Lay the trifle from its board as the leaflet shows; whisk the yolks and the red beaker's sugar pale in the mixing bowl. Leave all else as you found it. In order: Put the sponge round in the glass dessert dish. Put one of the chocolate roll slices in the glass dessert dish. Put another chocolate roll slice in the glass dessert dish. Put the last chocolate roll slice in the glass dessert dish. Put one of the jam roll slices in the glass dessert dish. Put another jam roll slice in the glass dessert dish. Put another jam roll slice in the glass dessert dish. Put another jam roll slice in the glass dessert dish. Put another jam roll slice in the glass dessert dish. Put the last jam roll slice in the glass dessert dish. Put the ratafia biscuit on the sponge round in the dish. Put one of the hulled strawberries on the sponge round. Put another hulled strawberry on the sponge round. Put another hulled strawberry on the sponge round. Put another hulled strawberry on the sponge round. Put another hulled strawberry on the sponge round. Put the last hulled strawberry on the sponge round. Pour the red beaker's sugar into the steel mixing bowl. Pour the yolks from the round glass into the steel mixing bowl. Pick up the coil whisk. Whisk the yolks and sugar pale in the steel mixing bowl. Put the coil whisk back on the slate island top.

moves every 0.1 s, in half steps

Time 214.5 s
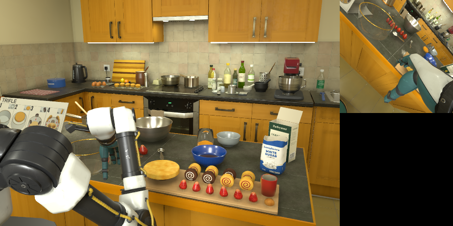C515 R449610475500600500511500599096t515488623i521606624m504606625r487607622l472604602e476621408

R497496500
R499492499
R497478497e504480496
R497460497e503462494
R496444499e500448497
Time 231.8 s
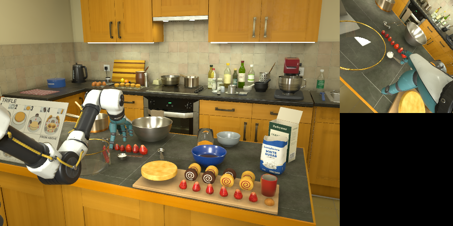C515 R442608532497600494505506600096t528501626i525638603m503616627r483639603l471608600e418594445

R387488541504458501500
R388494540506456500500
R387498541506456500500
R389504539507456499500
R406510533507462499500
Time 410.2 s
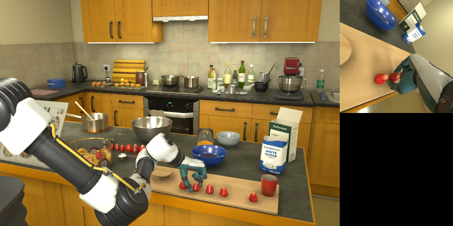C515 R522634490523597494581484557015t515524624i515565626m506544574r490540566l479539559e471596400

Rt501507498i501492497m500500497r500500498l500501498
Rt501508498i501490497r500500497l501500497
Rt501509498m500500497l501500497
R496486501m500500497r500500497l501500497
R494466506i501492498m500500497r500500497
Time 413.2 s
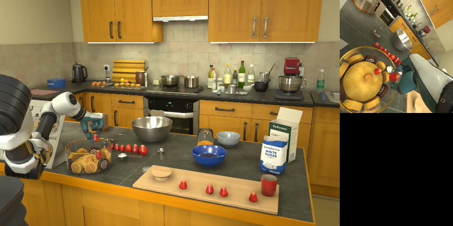C515 R418607547522597506541485590014t515525624i515563625m507545563r490542556l478541551e393591447

R497534500500486500500
R499570501500474497500
R501586499500472497500
R501572499501480499500
R499556499501488501500
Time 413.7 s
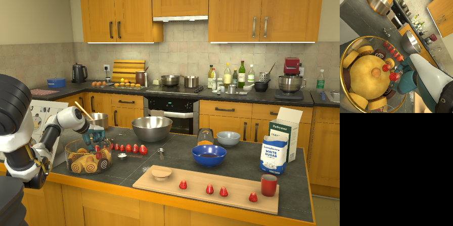C515 R418621548522597509527485595014t515525624i515563625m507545563r490542556l478541551e397597442

R499540499
R497526497
R497516497
R499508499
hold
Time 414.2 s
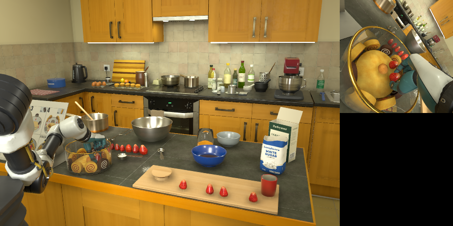C515 R418630548521597510523485596014t515525624i515563625m507545563r490542556l478541551e398598441

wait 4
R497494497
hold
hold
hold
Rt500504499i501496499
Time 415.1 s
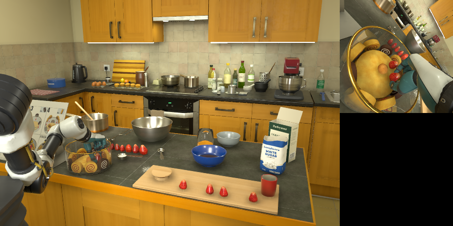C515 R418630548520597511523485596014t515525624i515563625m507545563r490542556l478541551e398598441

Rt501500500i500499500
Rt500498500i500502500
Rt500497500i500504500
Ri500503500
Rt500499500i500504500m500500502r500499501l500499501
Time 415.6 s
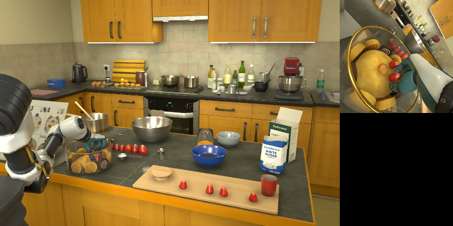C515 R418630548520597511523485596019t515522624i515567625m507545563r490542556l478541551e398598441

Rt500501500i500503500m500499505r500497503l501498503
Ri500503500m500500506r500499506l501498505
Rm500500506r500500505l500499503
Rm500500505r500500504l500500502
R497482500m500500502l500500502
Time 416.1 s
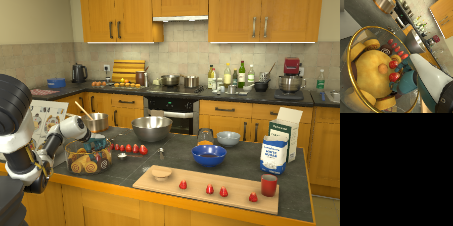C515 R418630548520597511523485596020t515523624i515571625m507545571r490540562l478539556e398598441

R497460500m500500502r500500502
R501428496500502500500r500500502
R509400492497504500500r500500502l501500502
R533396479496512501500m499499501r500500502
R571420461496522504500
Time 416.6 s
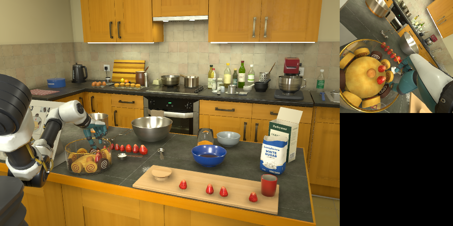C515 R420615547520597509525485596020t515523624i515571625m507545573r490540565l479539558e397595444

R602450447493528504500m500499501l500500501
R615466440493532504500m500500501
R615474440493532504500m500500501
R615480440494532503500
R615482440496530501500
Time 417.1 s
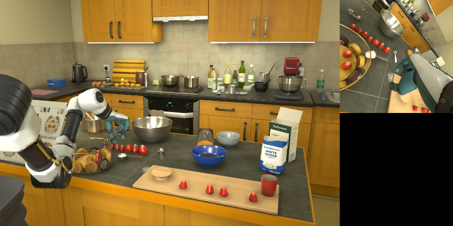C515 R449604532517598499551492585019t515523624i515571625m506544574r490540566l479539559e415598444

R615484437496530501500
R615486437497530500500
R616488439499530499500
R616492439499530499500
R616494439500530497500
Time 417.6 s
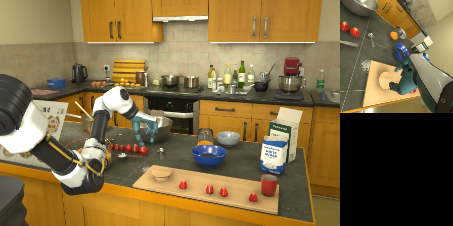C515 R479602517516599493572494569019t515523624i515571625m506544574r490540566l479539559e440598438

R614496439500528497500
R615498437501528496500
R615500437501528493500
R615504437501526493500
R612508440501524493500
